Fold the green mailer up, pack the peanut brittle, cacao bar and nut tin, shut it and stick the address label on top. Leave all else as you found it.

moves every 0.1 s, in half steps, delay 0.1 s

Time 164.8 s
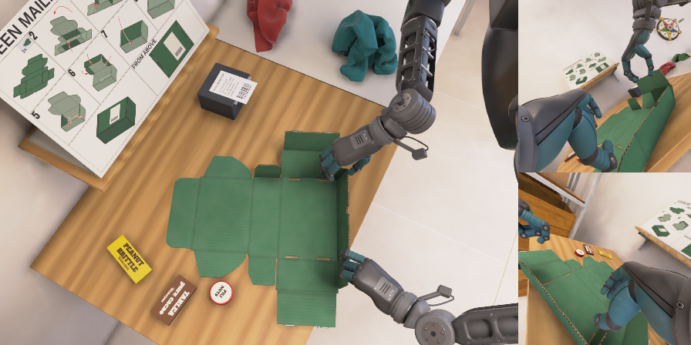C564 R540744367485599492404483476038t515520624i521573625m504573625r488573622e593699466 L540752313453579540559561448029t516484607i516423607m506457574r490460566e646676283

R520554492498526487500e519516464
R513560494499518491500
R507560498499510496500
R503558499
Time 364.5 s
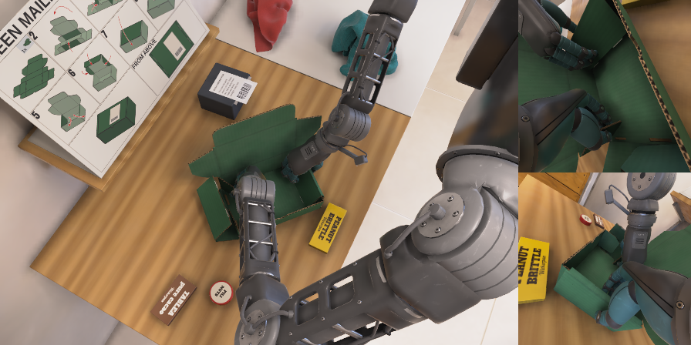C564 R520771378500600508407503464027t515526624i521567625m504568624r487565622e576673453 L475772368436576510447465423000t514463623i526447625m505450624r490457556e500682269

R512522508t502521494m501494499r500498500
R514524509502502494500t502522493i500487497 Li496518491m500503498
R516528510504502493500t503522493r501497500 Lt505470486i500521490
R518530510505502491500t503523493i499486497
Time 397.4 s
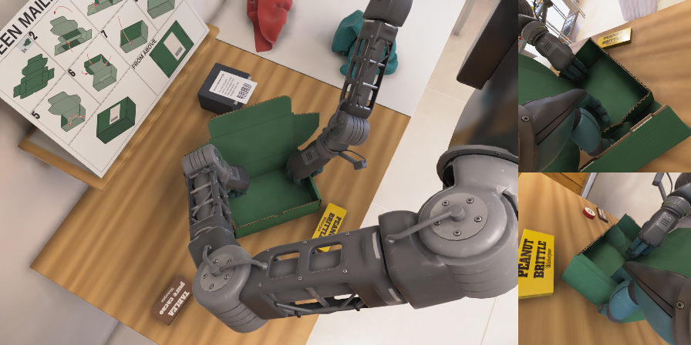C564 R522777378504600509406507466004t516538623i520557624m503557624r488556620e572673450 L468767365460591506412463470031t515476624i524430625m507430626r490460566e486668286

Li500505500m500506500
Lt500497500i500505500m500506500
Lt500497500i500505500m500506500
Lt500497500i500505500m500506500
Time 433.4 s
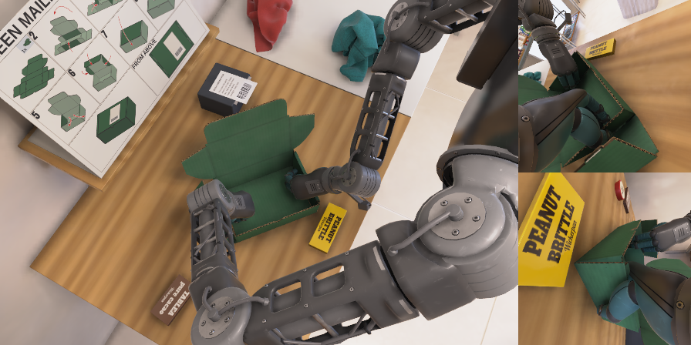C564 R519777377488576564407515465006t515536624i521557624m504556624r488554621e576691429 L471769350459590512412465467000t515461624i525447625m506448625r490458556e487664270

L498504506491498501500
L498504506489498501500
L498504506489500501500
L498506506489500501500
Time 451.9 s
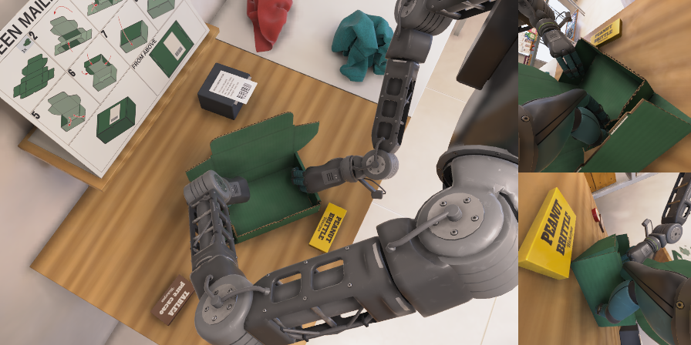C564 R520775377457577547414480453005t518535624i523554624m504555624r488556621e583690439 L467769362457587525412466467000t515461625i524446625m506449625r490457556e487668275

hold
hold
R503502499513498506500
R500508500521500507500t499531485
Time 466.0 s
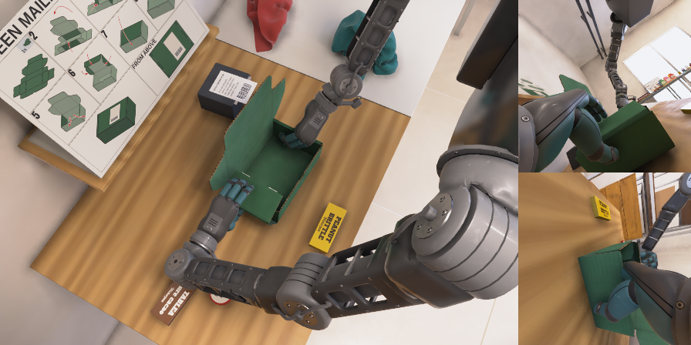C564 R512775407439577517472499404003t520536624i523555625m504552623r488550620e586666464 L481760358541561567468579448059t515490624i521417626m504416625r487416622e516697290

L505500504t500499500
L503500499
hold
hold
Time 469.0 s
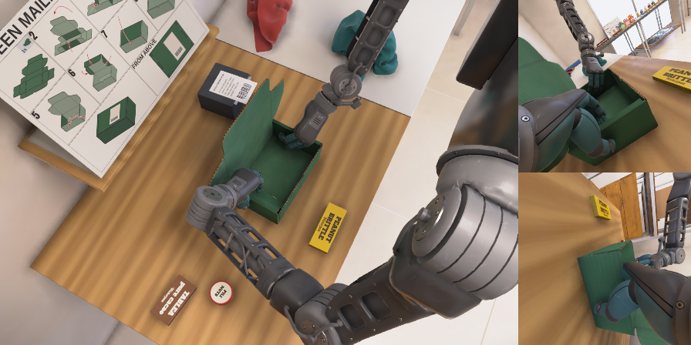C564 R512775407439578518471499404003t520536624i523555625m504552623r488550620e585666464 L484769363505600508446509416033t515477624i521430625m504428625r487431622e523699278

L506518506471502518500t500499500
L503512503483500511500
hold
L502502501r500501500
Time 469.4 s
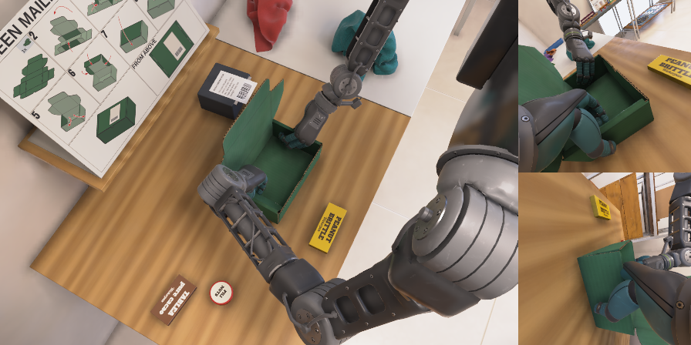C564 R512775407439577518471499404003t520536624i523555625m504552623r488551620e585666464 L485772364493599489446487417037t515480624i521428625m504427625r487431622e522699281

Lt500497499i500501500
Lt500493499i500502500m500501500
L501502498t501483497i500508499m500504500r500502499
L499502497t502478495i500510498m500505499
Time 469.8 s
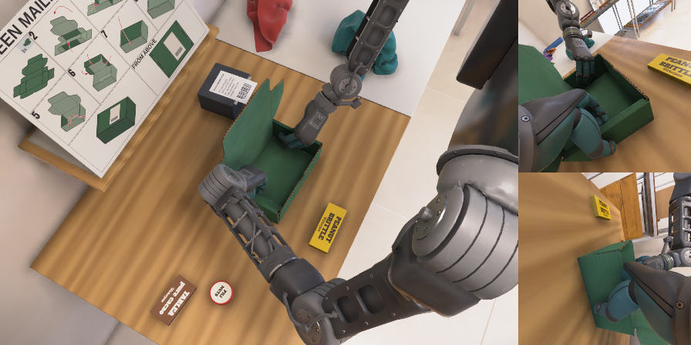C564 R512775407439577517471499404003t520536624i523555625m504552623r488551620e585666464 L485772364493599489446487417037t515480624i521428625m504427625r487432622e522699281

L499502497t502478495i500510498m500506499r500504499
L501502498t501479494i500510498m500505499
L502502501t501480494i499508498m500505499
L504504501t501480493i499508498m500505499r500502500
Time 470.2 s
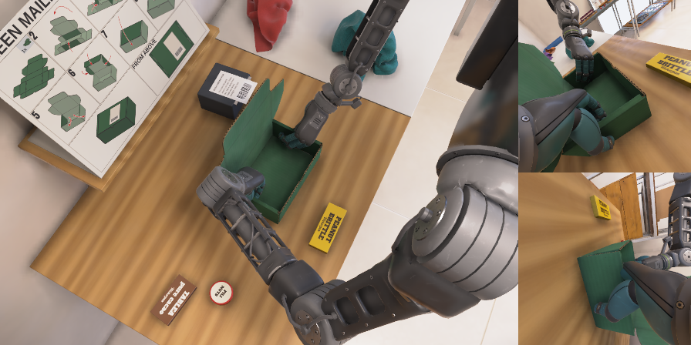C564 R512775407439577517472499404003t520536624i523555625m504552623r488551620e586666464 L484772362493599489446487417020t516470623i521437623m504434624r487435621e522699280

L503502503503500499500t501480493i500507498m500504499
L503502503t501479492i500507498m500504499r500502500
L503502503t502479492i500507498m500503499r500502500
L503502503t502478492i500507498m500504499r500502500
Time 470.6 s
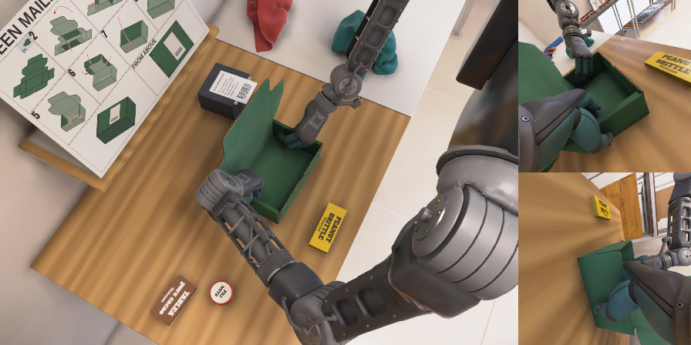C564 R512775407439577517471499404003t520536624i523555625m504552623r488551620e586666464 L483773361493599489446487417010t516466622i521442622m504438623r487437621e522699280

L503504503503500499500t502478492i500508498r500502499
L503504503t502478491i500509497m500503500r500503499
Lt501477491i499512496m500504500
Lt501476490i499514495m500505499
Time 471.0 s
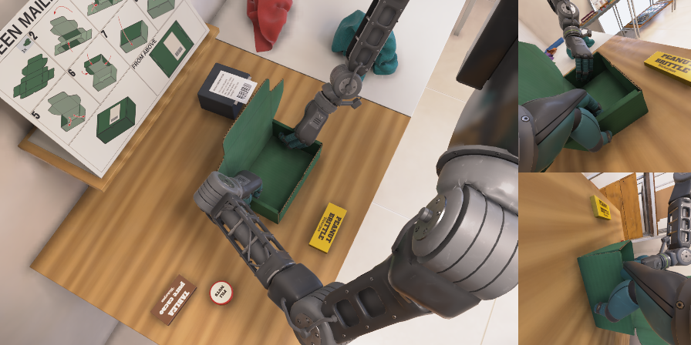C564 R512775407439577517472499404003t520536624i523555625m504552623r488551620e586666464 L483773361493599490446488416005t516462622i521443623m504442622r487439620e522699279

Lt501475489m500506498
hold
Lr500501500
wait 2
L504506501513502505500
L504506499526504511500
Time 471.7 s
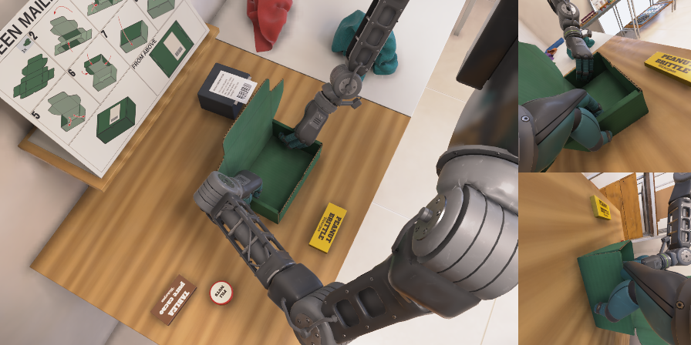C564 R512775407439577517471499404003t520536624i523555625m504552623r488551620e586666464 L483773361493599491446489416004t516462622i521444624m504443623r487442620e522699279

L506506496531504515500
L504508495532504517500
L503508497532504517500t501476489m501506497r501501500
L503508497532506517500
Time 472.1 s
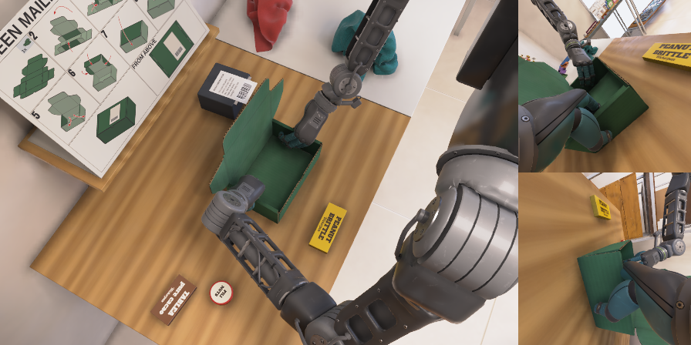C564 R512775407439577517471499404003t520536624i523555625m504552623r488551620e586666464 L482773361483598514444502417003t516461622i522443624m504443623r487442620e527700271

L503510499531506519500
L501510498531506521500
L500510500529506520500m500507496r500502500
L500510500529506520500
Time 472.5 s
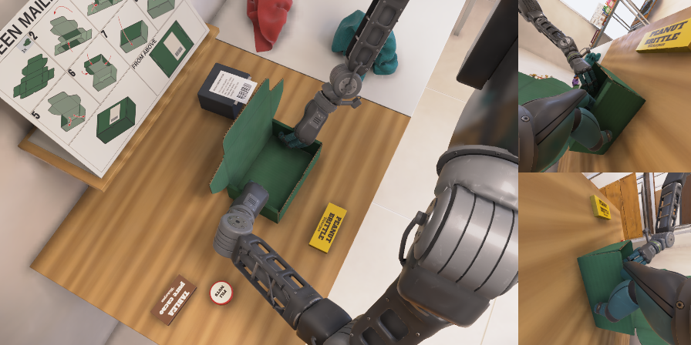C564 R512775407439577517471499404003t520536624i523555625m504552623r488551620e586666464 L482773361472589536440513421003t516461622i522443624m505442623r488442620e534700266

L499510502528506522500
L499510502526506522500t500477490m500508495r500504499
L499508504518502515500
hold
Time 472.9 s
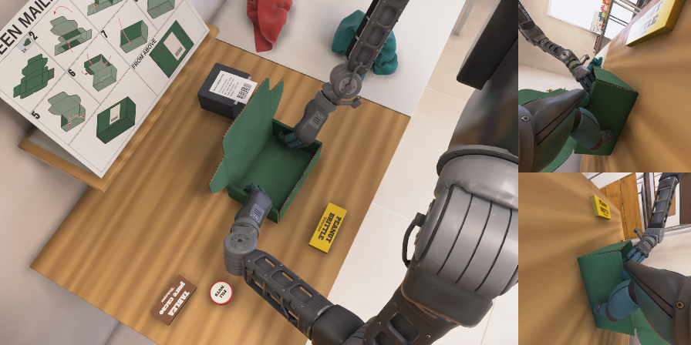C564 R512775407439577518471499404003t520536624i523555625m504552623r488551620e586666464 L482773361463578551435518426003t516461622i522443624m505442623r488442621e541701265

Lt500477490r500505498
L497506503
Lt500480492i499511496
L499512504506502508500t499484494i499509497m500507496
L499518502509502511500t499486495i499507497m500506496
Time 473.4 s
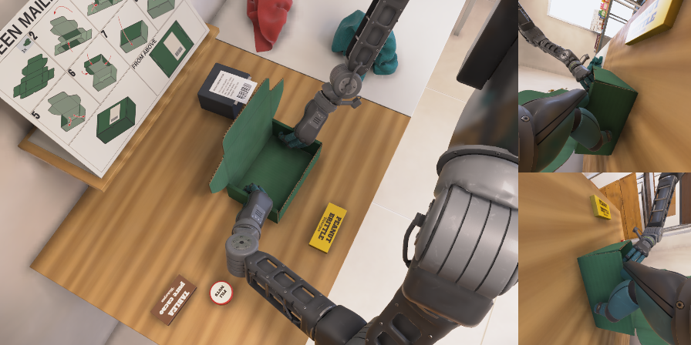C564 R512775407439577518471499404003t520536624i523555625m504552623r488551620e585666464 L482773361462576553435518426004t516461622i522443624m504442623r487442621e542702265

L499522502509502511500t501484494m500501500r500503499
L499524502506502513500t501485494
L500528500506502513500t501486495i499506498r500502499
L502530501506502513500t501487496m500501500
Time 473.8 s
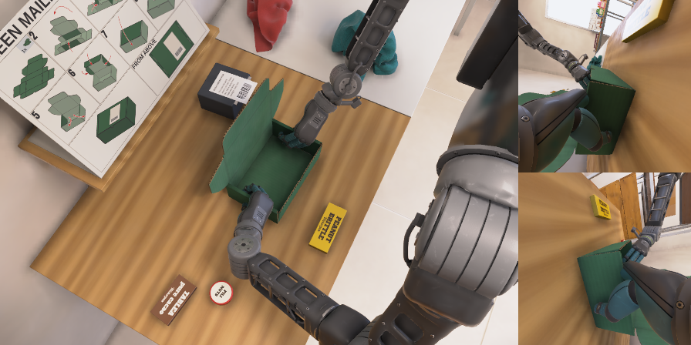C564 R512775407439577518471499404003t520536624i523555625m504552623r488550620e586666464 L482774361458572554435517426005t516462622i521443624m504442623r487442622e544702265

L502532501506502513500t501488496i499506498
hold
Lt501488496
hold
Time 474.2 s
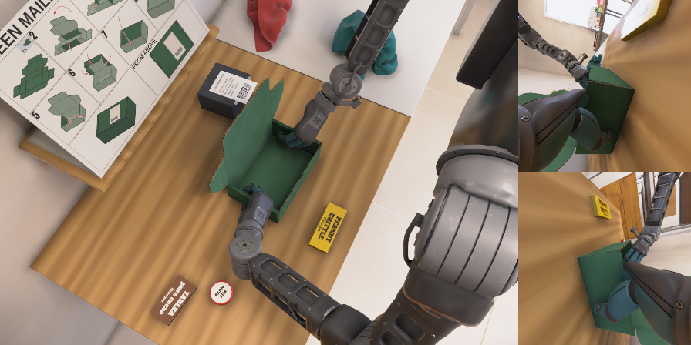C564 R512775407439578518471499404003t520535624i523555625m504552623r488550620e586666464 L482774361457572554435517426005t516462622i520443624m504441624r487442621e544702265

Li500505498
L503532499508502513500
L503536499509502516500
L504538499
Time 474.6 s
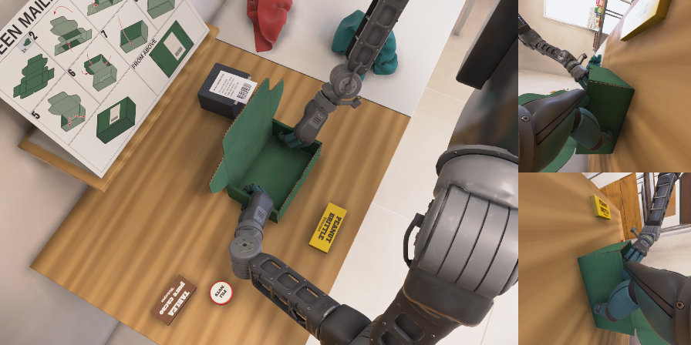C564 R512775407439578518471499404003t520535624i523555625m504552623r488550620e586666464 L482774361456571555435517426005t516462623i521443624m504442624r487442621e545702265

L505542498508502513500
hold
R506502500500500500500 L506502500500500500500
hold
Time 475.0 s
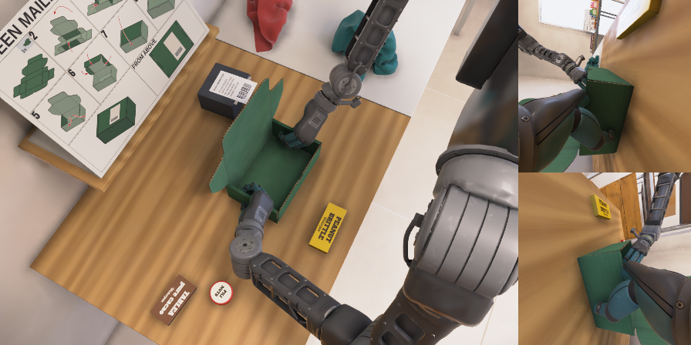C564 R511775407439577518471499404003t520535624i523555625m504552623r488550620e586666464 L481773362453568557432513428006t520463623i521443624m504442624r487443621e545702265

R504502499
hold
L501502503
L501502503504502506500t500483494i500509498m500503499e497496501
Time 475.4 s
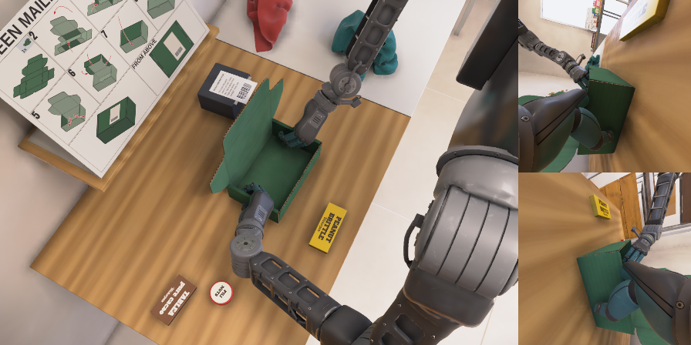C564 R512775408440578518471499404003t520536624i523555625m504553623r488551620e585666464 L482773361455571554434515426005t518462623i521442624m504442624r487442621e544702265

L501502503t501474488i499514494m500506497r501504499e478488484
Lt501473487i499515494e459482471
Lt501472486i499515493m500507497e450478468
Lt501472487i500515494r501505498e448476472
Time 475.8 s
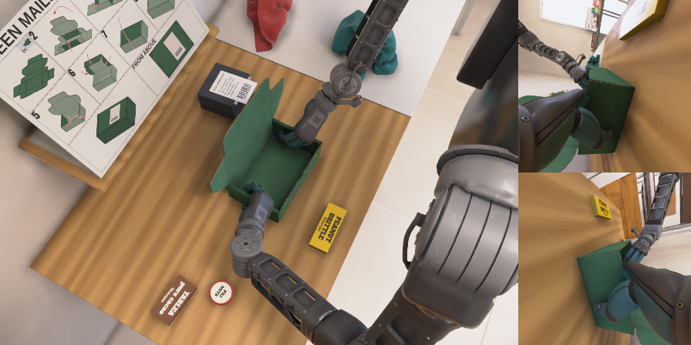C564 R512775408440578518471499404003t520536624i523555625m504553623r488551620e585666464 L482773362455570555434515427004t519462623i520443624m504442624r487442621e539700261

Le452476479
Le455476484
Le458478488
Le463480492
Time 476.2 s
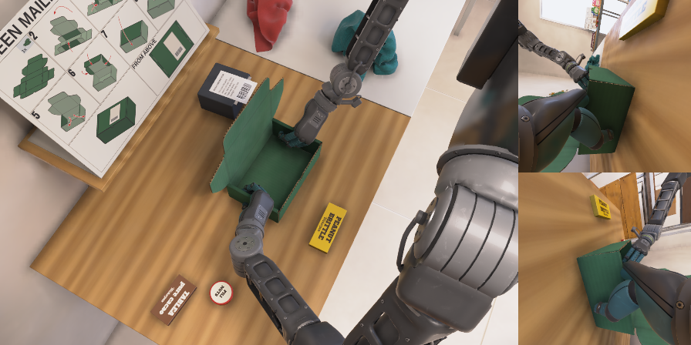C564 R512775408440578518471499404003t520536624i523555625m504553623r488551620e585666464 L482773362455570555434514427004t519462623i520443624m504443624r488442621e527694256

L500504500e465482497
Rt499530486r501499500 Lt501474488e469482498
Rt499515495i498492497m500497499r500499500 L501502498t500487495i500507497m500503499r500502499
R503500497t500499500i500501500m500501500r500501500 L501500498t500501500i500499500m500499500r500499500
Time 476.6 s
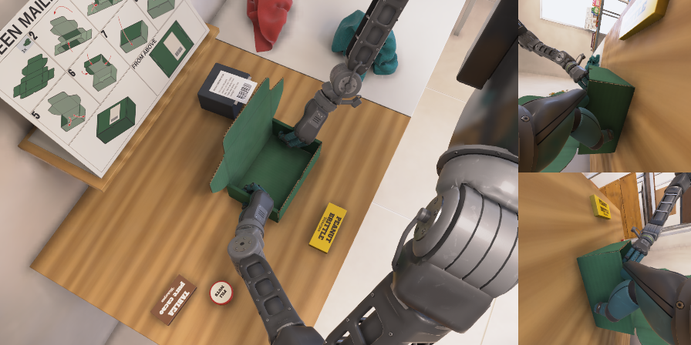C564 R512775408440578518471499404003t520536624i523555625m504553623r488551620e585666464 L482773362455570555434515427004t519461623i520443624m504443624r488442621e518688254

R503498497t500498500i500502500m500502500r499503500 L501498498t500502500i500498500m500498500r500498500
R503496497t500496500i501504500m500504500r500504500 L501498498t500504500i500496500m500496500r500496500
R508482494496504501500t498490500i500512500m500513501r500510500 L506484496500500500500t498511500i500489500m500490500r500490500
R516464491492510499500t496488500i500515500m500514502r500516501 L513462492496500494500t496514501i500487501m500490501r500490500
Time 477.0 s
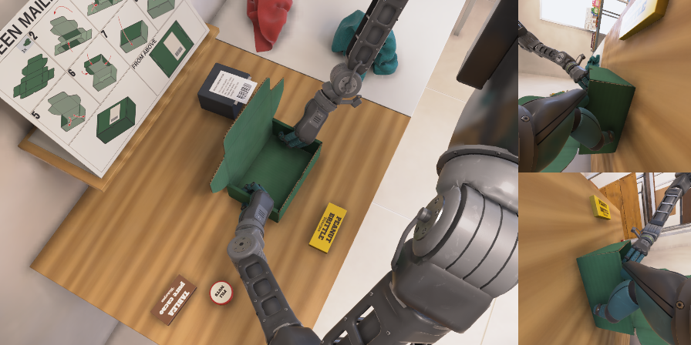C564 R512774408440578518471499404009t520533624i523558625m504555623r487553620e585666464 L482773362454569556433514427009t519464623i520440624m504440624r488440621e517688254

R519452487488514498500t496492500i498511500 L518446489491498490500t497510501i500492501r500492500
R519448487485514499500t497497500i498504500m500505501r500509501e516470522 L520442490489496488500t497504501
R520448490484516497500i498499500m500502500r500504501 L523446487491490484500i500501500
R521450494485520495500t499501500 L530450485491482482500
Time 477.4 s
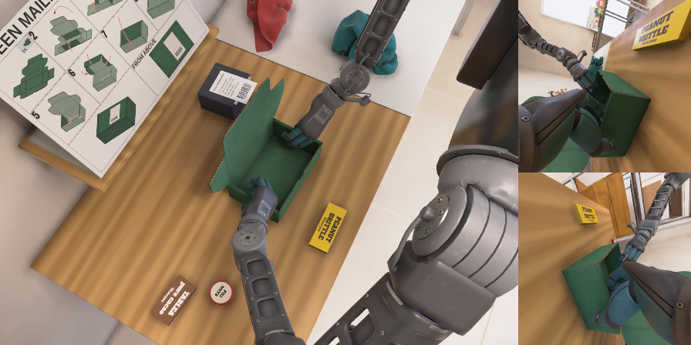C564 R516765405442580517463492408032t516523624i522571625m504568625r487569621e588660468 L485763359458575550436514425032t516477624i521429625m504430625r488430622e509677248

R518458502484524492500m500501500 L534460482492474480500
R513470511482526490500 L532472481496470482500
R509478518481526487500 L532484481496468482500
R510482520481526487500 L534488482495468484500
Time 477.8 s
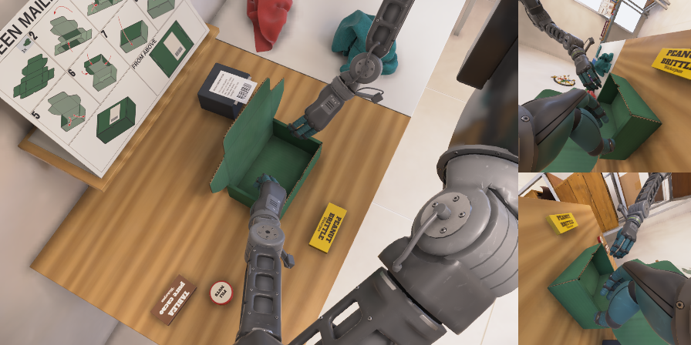C564 R520756406449585516447484417031t516524624i521570625m504570625r487570622e593655472 L492754355460583539452517414031t515476624i520430625m504430625r488430622e497662246

R509486522483526488500 L527488482495468484500
R507488523484528486500 L530488481495468484500
R507488523482528485500e509480510 L529490482497468484500e508498488
R507488523482526485500e511480510 L530490485497466484500e513504487
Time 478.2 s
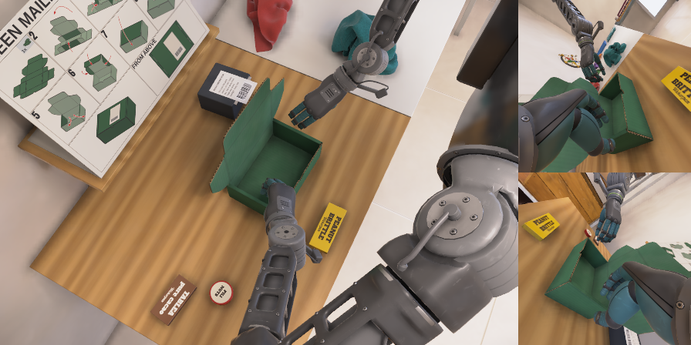C564 R522753410459590514432480429031t515524624i521570625m504570625r487570622e598653474 L497752351463589528473519405031t515476624i521430625m504430625r488430622e494656246

R509488524484526486500 L532492486497466484500
R508488526484526486500 L532494486498466487500
R506488525482526485500 L532496488500466487500
R506490525482528485500 L533498490500466487500
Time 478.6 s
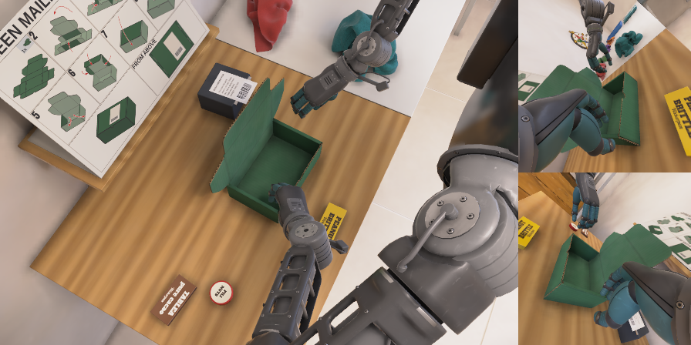C564 R524751415473596507416480450031t515524624i521570625m504570625r487570622e601649476 L505750347468594516503518402031t515476624i521430625m504430625r488430622e496658244

R507490523484528486500 L534504493502466488500
R508488526484526486500 L535508495503466491500e522538503
R506490519487518489500 L537510496503464491500
R503496510494508494500 L539512496505464491500
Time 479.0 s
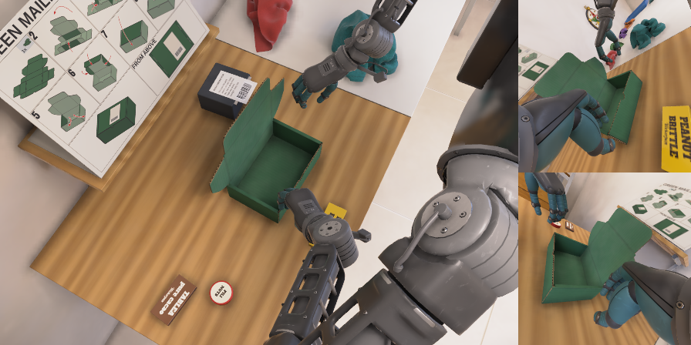C564 R526749419482598500407483468031t515524624i521570625m504570625r487570622e605645478 L511750345473596510527517405031t515476624i521430625m504430625r488430622e500663244

R500500500 L538516500506464494500
L538520500506464496500
L542520502506466496500
L540520501506466494500
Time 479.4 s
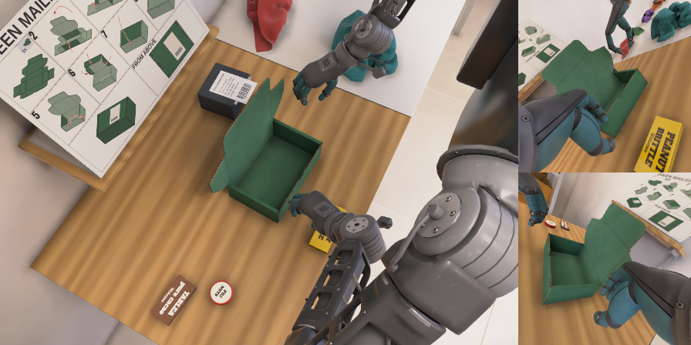C564 R527748421486599496404486474031t515524624i521570625m504570625r487570622e605644478 L521754344477597507555519418031t515476624i521430625m504430625r488430622e505673247

L540520501506464494500
L540520501506464496500
L540520501506464496500
L540518501506464494500
